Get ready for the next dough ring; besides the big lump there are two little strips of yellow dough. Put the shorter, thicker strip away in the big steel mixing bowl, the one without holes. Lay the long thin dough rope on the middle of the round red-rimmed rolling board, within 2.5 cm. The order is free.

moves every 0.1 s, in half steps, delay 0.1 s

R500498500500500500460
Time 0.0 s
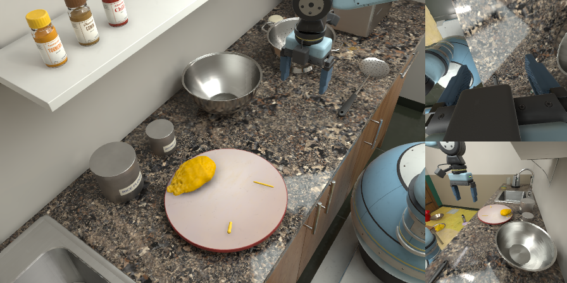C547 R546657443500600500420500560094e649574408

R493508491500508500460
R480524475500522500460
R467540458500536500460
R458552447500548500460
R454558442500556500461
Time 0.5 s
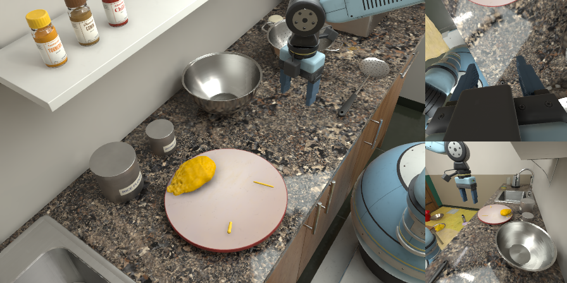C547 R541664436500600500433500575062e645574409

R453558440500558500500
R453558440498556501500
R454560442498556501500
R457562445500558500500
R458566447500558500500
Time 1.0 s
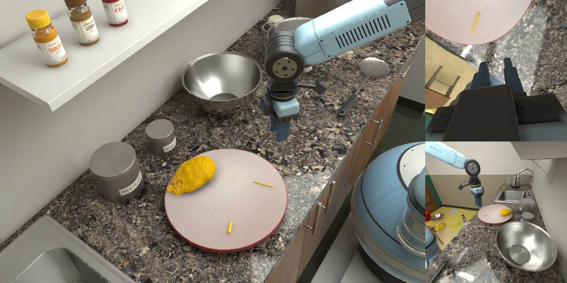C547 R528681420500600500481500598027e630575411

R462570451500558503500
R467576458500558503500
R477572470500550500500
R486560483500540500500
R495538491498524501500
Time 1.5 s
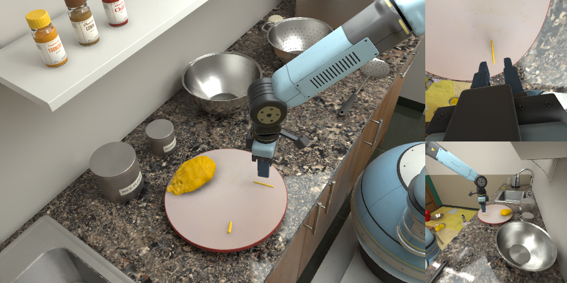C547 R519700409501600500531499595027e612579410

R499514498498510501500
hold
hold
hold
hold
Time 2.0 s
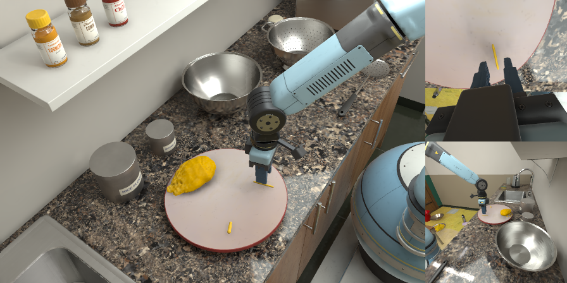C547 R519704408500600500539500592027e609580410

hold
R501496502
hold
hold
R500500500
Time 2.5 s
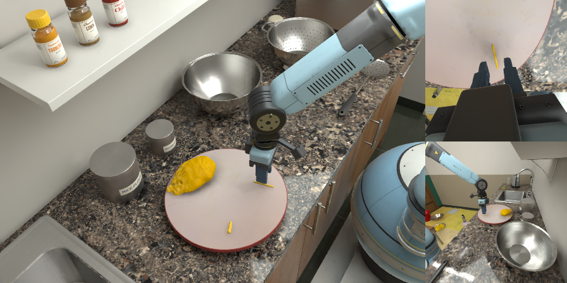C547 R519704408500600500539500592027e609580410

R502518499
R500536497
R500536497
R502526499e483506508
R501514502
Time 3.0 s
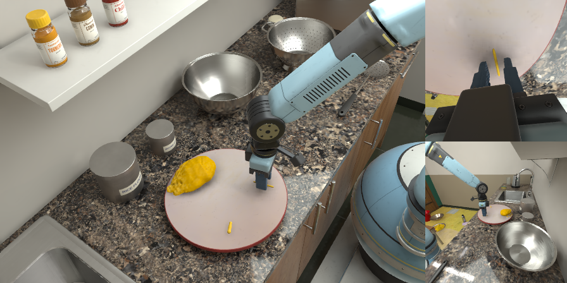C547 R519711407500600500538500592027e605581410

R500508503
R500502500
hold
R500498500500500500479
hold
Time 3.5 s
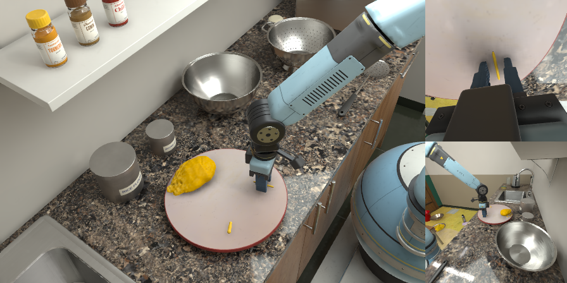C547 R519713408500600500539500592027e603582411

hold
hold
hold
hold
hold
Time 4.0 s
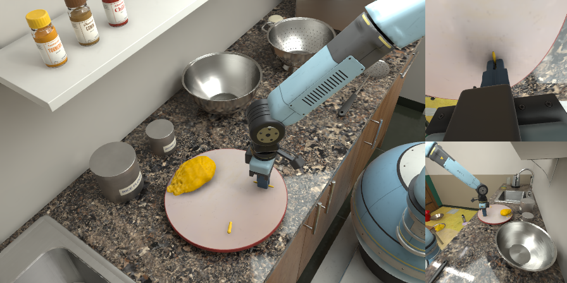C547 R519713408500600500539500592003e603582411

hold
R501488502
R500476500
R494464499
R488460497
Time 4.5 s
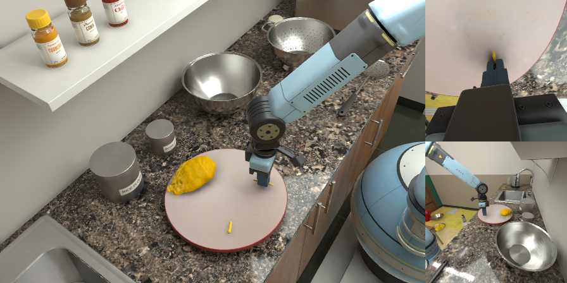C547 R519710408500600500538500592003e605581411

R492472499
R497488500
hold
hold
R476498496500510500500
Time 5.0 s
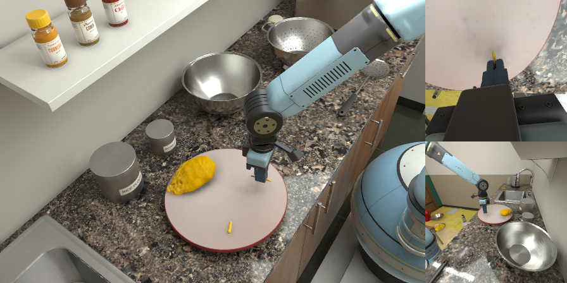C547 R517705407500600500539500592003e607581410

R449498490500522500500
R428502486500532500500
R420506482500538500500
R424514484500542500500
R439520487501542502500
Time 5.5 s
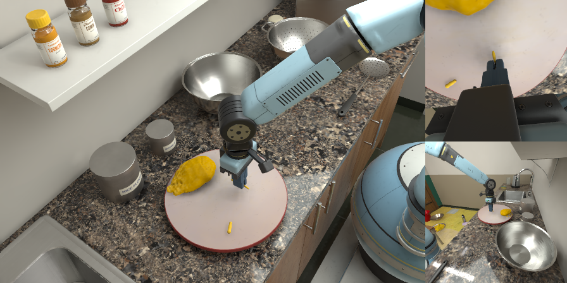C547 R501706404501600500561500579003e595585409

R461522492501534502500
R479522496498524501500
R490516500498514501500
R497510500
hold
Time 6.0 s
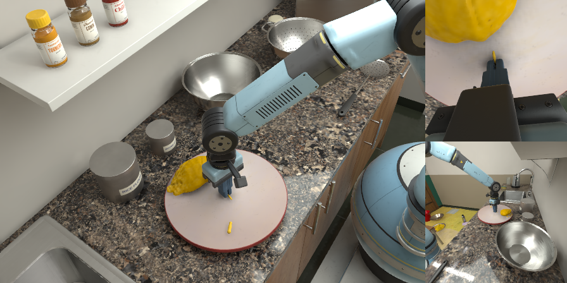C547 R493712402500600500578500562003e585591405

R501498502
hold
hold
R501498502500500500524
hold
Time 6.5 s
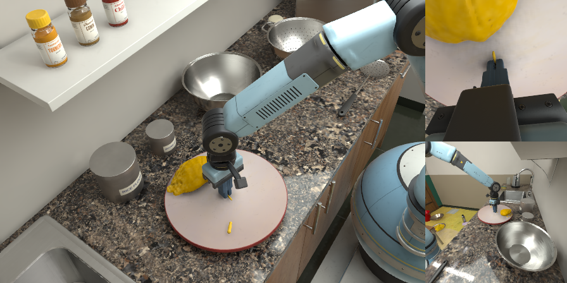C547 R493713402500600500578500562003e584591405

hold
hold
hold
hold
hold
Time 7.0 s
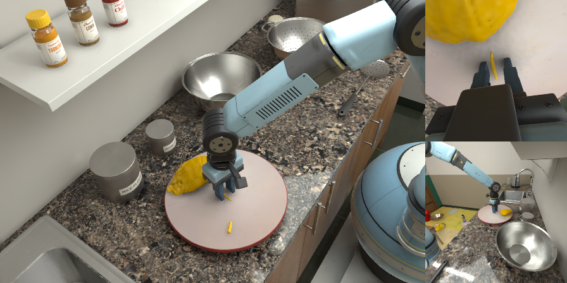C547 R493713402500600500578500562027e584591405

hold
R500484500
R500470497500502500500
R501458492500512500500
R502454483500526500500
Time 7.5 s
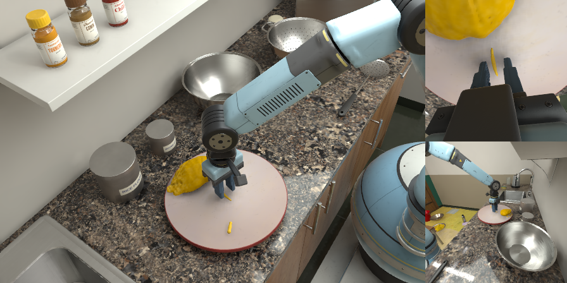C547 R493709402500600500579500561027e586590405

R504458466500540500500
R504468451500550500500e515494478
R506484439500554500500
R506496437500556500500
R505502432500556500500
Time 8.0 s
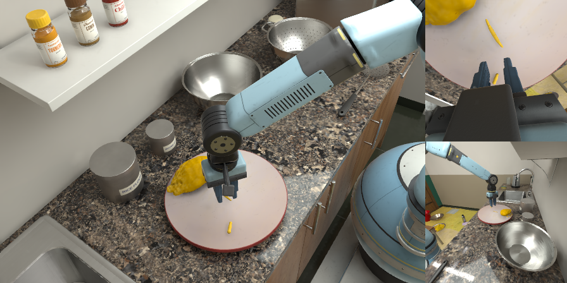C547 R494701390500600500597500523027e590588400

R505504438500554500500
R504508451500544500500
R504512466500532500500
R502508483500518500500
R501502494
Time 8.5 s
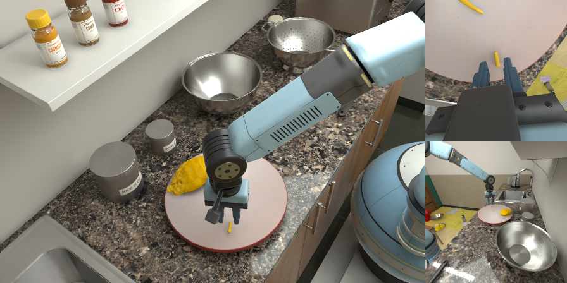C547 R495704376500600500598500482027e590589391

hold
hold
R500516500
R502534499
R502536499500502500500
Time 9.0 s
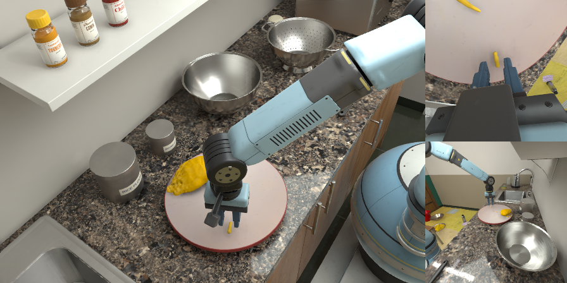C547 R495707376500600500598500481027e589590390

R501524502
R501514502
R500506500
R500502500
hold
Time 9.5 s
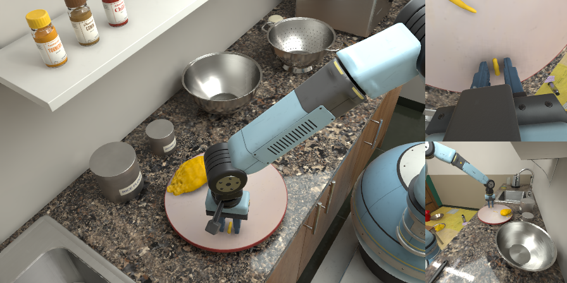C547 R495712375500600500598500481027e586591389

hold
R501496502500500500482
hold
hold
hold
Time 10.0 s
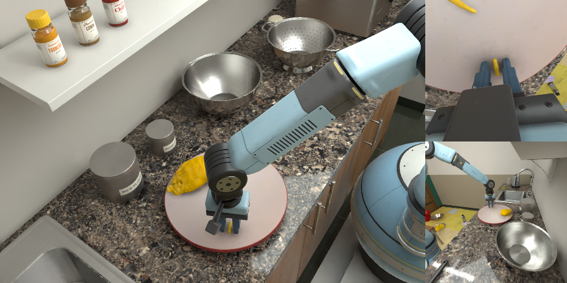C547 R495712375500600500598500481019e586592389

hold
hold
hold
hold
R500480500
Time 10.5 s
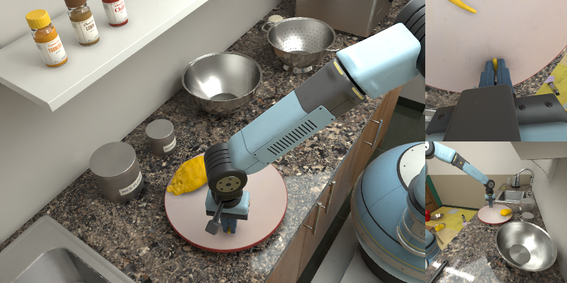C547 R495712375500600500598500481008e586592389

R500462503
R500442513
R502434522
R502454516e518488519
R501484507
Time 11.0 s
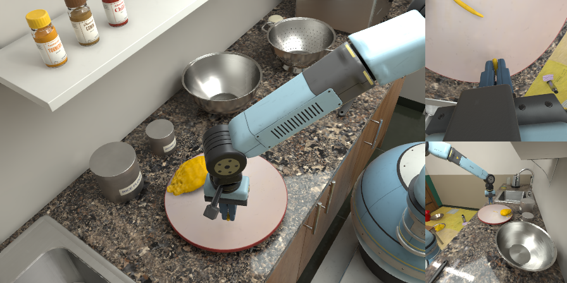C547 R495700378500600500598500480008e591589391

hold
hold
R505486526
R510474555
R513464581
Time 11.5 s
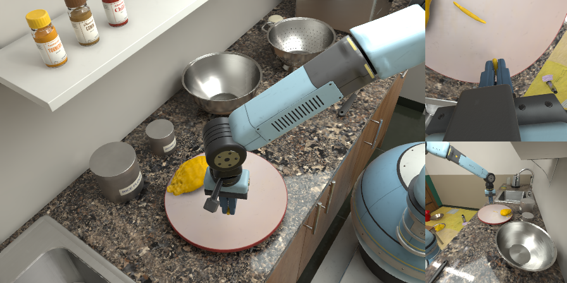C547 R496698382500600500598500481008e592588393

R515460590
R517458599
R517458596
R517462599
R517466599
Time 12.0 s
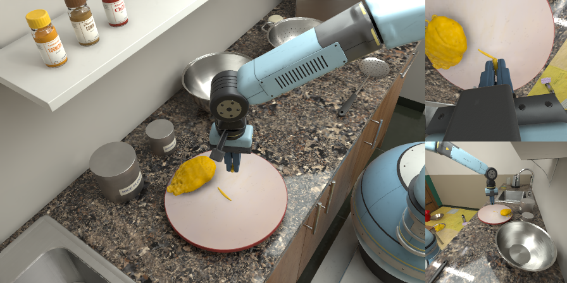C547 R500688407500600500598500481008e600583402

R516476602501500502500
R518484603502500503500
R517490606504500505500
R513496607505500506500
R507498606505500506500
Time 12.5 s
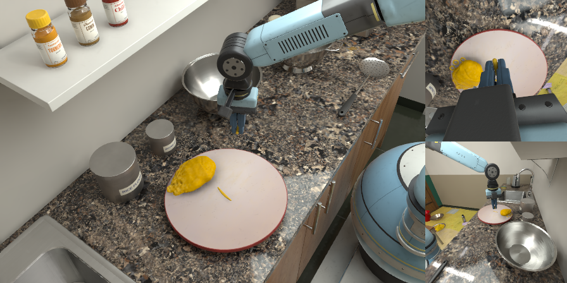C547 R504684435497600502598503481008e604581409

R503498604505500506500
R496498605506500508500
R492498606508500507500e482508532
R486498605
R480498604502500503500
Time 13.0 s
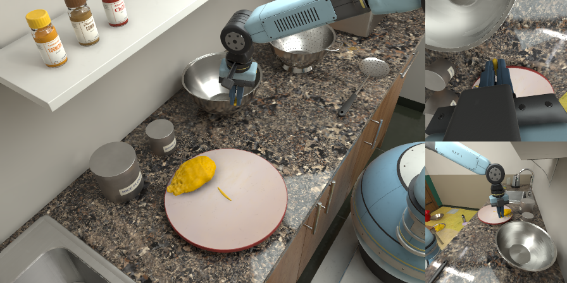C547 R503684464491599507598510481008e602582416

R476506603
R478518599
R483546582
R487570564499500498500
R491588550496500495500
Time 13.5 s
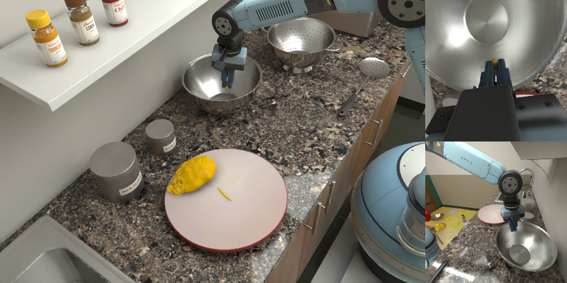C547 R498691489491599507598511481008e589589426

R494594538493500491500
R496586531491500489500
R497574525493500491500
R499556518495500494500
R498540514
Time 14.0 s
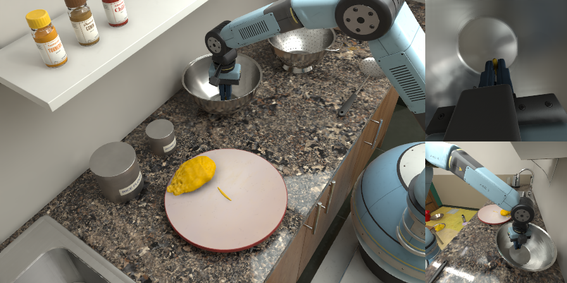C547 R496714498499600500598501481008e574601436

R499524508e491512515
R499514506e496506511
R501506504e497504505
Re498502501
hold
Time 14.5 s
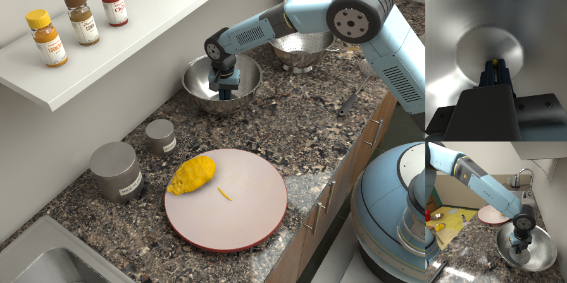C547 R496720500500600500598500481008e571605440

hold
R500498500500500500519
hold
hold
R501496502
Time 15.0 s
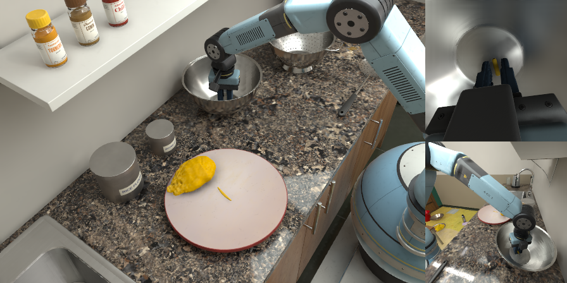C547 R496720500500600500598500481023e571605440

hold
hold
hold
hold
R508478497
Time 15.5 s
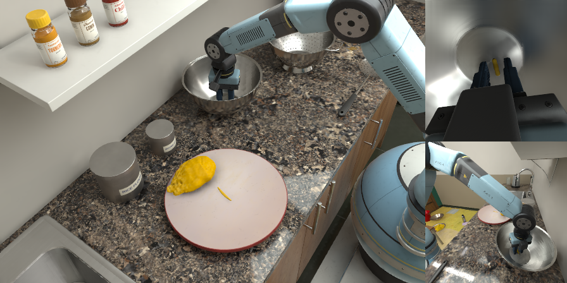C547 R496720500500600500598500481027e571605440

R514452492501500502500
R521424488505500506500
R526408485509500511500
R531396481510500513500
R531398481507500509500
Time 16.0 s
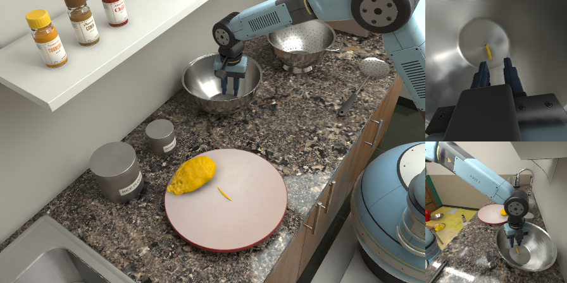C547 R501702497494600504598507481027e581596434

R540408476504500505500
R551422465
R565440454499500498500
R573458448496500495540
R567466455490500487540
